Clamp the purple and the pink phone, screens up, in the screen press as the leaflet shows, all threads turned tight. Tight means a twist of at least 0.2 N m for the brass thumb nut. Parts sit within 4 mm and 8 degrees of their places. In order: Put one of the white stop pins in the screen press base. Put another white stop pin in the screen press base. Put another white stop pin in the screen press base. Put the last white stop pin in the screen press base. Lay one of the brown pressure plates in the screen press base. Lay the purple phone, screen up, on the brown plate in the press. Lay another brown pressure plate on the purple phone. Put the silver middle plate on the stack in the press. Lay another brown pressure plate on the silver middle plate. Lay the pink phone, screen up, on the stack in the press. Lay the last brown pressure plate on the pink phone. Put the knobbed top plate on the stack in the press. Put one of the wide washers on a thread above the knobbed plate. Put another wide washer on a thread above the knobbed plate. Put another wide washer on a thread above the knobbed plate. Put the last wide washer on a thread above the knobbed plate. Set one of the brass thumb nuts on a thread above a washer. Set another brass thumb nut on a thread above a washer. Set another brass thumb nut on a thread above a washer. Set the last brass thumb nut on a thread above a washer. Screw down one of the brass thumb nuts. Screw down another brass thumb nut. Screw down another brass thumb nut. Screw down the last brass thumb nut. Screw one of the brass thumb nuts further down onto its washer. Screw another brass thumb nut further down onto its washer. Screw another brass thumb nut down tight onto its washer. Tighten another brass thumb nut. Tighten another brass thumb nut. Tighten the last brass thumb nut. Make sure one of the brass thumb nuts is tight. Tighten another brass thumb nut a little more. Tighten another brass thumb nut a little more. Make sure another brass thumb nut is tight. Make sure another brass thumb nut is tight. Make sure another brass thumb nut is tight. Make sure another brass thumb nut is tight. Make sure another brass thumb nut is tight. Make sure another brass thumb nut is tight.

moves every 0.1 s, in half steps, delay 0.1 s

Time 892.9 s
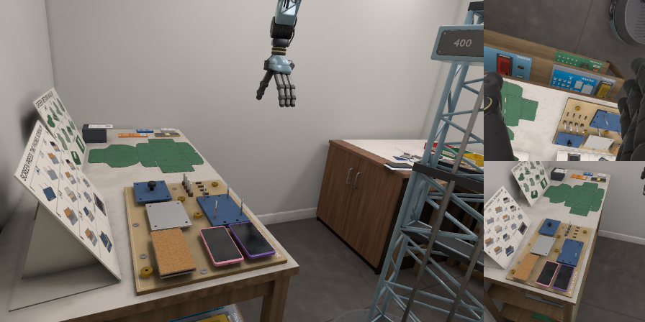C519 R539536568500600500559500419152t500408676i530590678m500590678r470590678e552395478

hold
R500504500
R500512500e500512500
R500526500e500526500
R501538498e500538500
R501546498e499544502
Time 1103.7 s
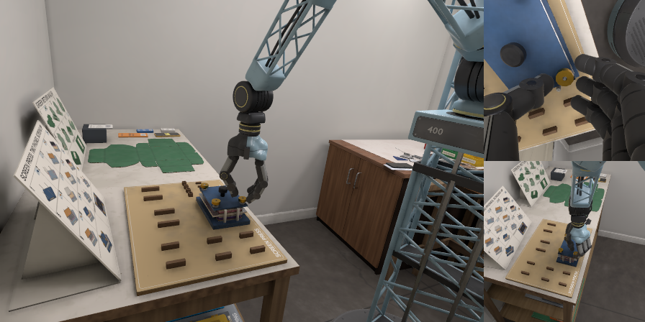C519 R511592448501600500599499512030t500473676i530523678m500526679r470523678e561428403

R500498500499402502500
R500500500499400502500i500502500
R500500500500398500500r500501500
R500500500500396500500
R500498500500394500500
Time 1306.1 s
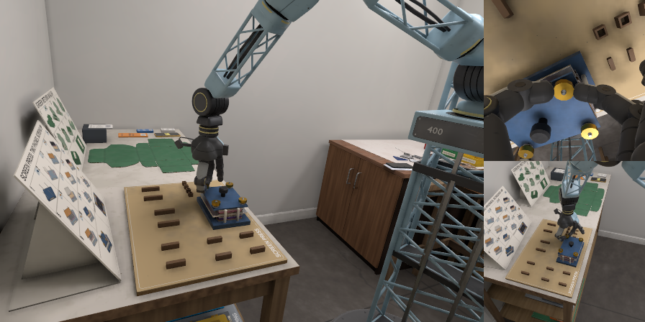C519 R481600467500600500513500599022t500476657i530600674m500521660r470601674e547446424

Rt500498500i500505497m500502500r500504498
Rt500493501i500509494m500506500r500510494
Rt500494501i500516490m500507500r500517489
Rt500496501i500516489r500512491
R499498502t500501500i500513490m500500499r500507495
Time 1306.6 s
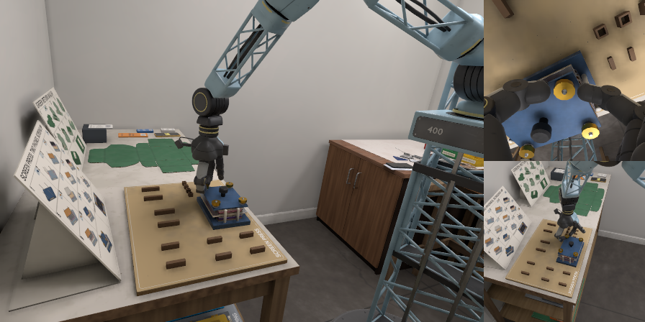C519 R481600467500600500514500599034t500470658i530614666m500527660r470612667e547446423

R500486500t500499500i500510492m500501500r500511491
R500472500t500495500m500505500
R500454500t500491502m500509502
R502444501t500489507i500502499m500511507r500505496
R502428501t500489511m500509510r500504497e521460484
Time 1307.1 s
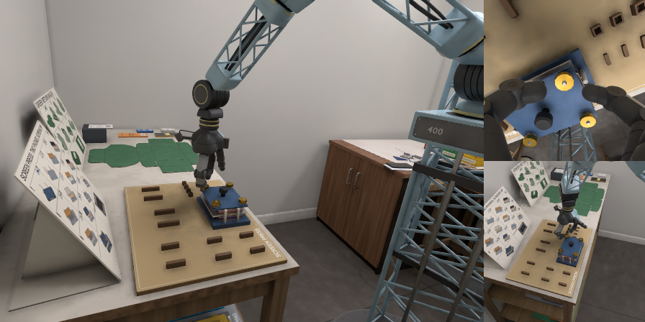C519 R481592467499600500514500599048t500464660i530624657m500535662r470622659e550440422

R500418500t500489515m500506512e526456482
R500416497t500493511m500506510
R500420500500500497500i500502498m500505506
R500436503t500497502i500502498m500503503
R500454500t500499500
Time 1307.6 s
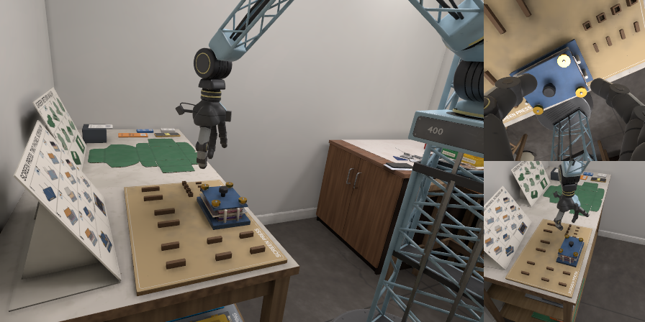C519 R481571467500600500514500599070t500452675i530623659m500545676r470624658e557428419

R501476498t500501499
Ri500503497
Rt500501499
hold
hold
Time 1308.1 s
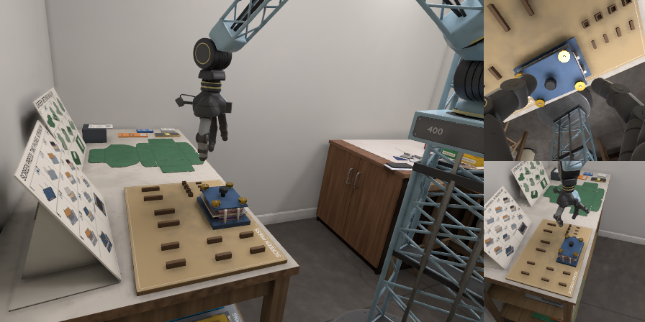C519 R481568467500600500514500599070t500452674i530623659m500545677r470624658e558427419

R500498500
hold
R500500500
hold
hold
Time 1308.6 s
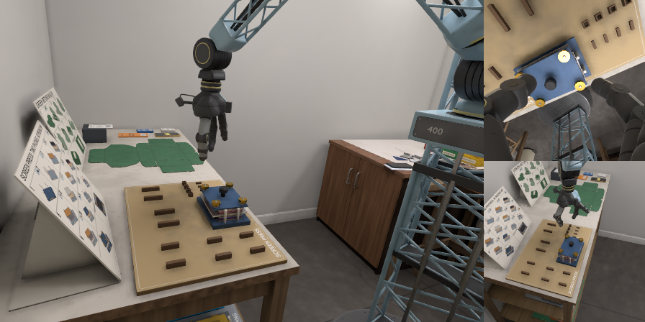C519 R481568467500600500514500599070t500452674i530623659m500545677r470624658e558427419

hold
hold
hold
hold
hold
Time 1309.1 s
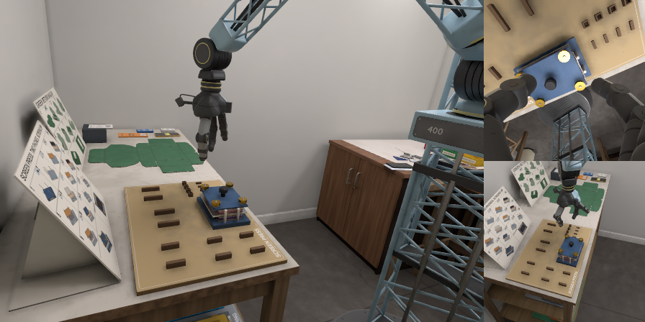C519 R481568467500600500514500599070t500452674i530623659m500545677r470624658e558427419

done
